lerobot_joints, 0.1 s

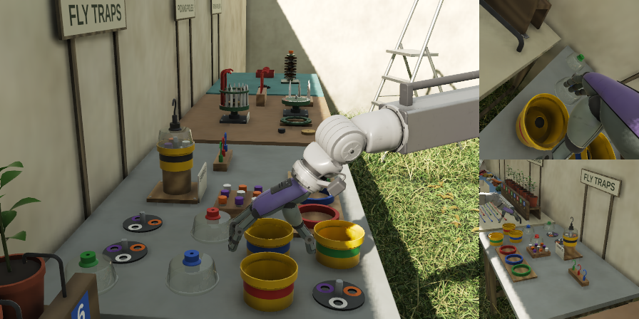R joints -22 84 214 -17 -50 29, 803 273 100, 0 0 -100, 100 0 0, 93, tips 14 -22 116, 21 116 111, 4 118 115, -13 118 112, -28 113 90. Torso joints 672. Base. Camera 833 1066 521, 3 -95 -30, -100 -4 0
{"j1.pos": -21.8, "j2.pos": 84.2, "j3.pos": 213.9, "j4.pos": -16.8, "j5.pos": -50.4, "j6.pos": 28.7, "grip.pos": 100, "thumb_x.pos": 13.7, "thumb_y.pos": -22.0, "thumb_z.pos": 115.6, "index_x.pos": 21.2, "index_y.pos": 116.0, "index_z.pos": 111.2, "middle_x.pos": 3.8, "middle_y.pos": 117.6, "middle_z.pos": 115.5, "ring_x.pos": -12.6, "ring_y.pos": 118.2, "ring_z.pos": 111.6, "little_x.pos": -28.5, "little_y.pos": 112.7, "little_z.pos": 90.0, "t1.pos": 672.5, "forward.pos": 0.0, "left.pos": 0.0, "turn_left.pos": 0.0}

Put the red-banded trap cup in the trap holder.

{"j1.pos": -21.9, "j2.pos": 82.7, "j3.pos": 215.6, "j4.pos": -17.2, "j5.pos": -49.1, "j6.pos": 29.2, "grip.pos": 100, "thumb_x.pos": 15.1, "thumb_y.pos": -23.3, "thumb_z.pos": 115.4, "index_x.pos": 21.2, "index_y.pos": 115.5, "index_z.pos": 111.4, "middle_x.pos": 3.9, "middle_y.pos": 117.8, "middle_z.pos": 115.4, "ring_x.pos": -12.6, "ring_y.pos": 118.0, "ring_z.pos": 111.7, "little_x.pos": -28.5, "little_y.pos": 112.6, "little_z.pos": 90.1, "t1.pos": 672.5, "forward.pos": -0.1, "left.pos": 0.1, "turn_left.pos": 0.0}
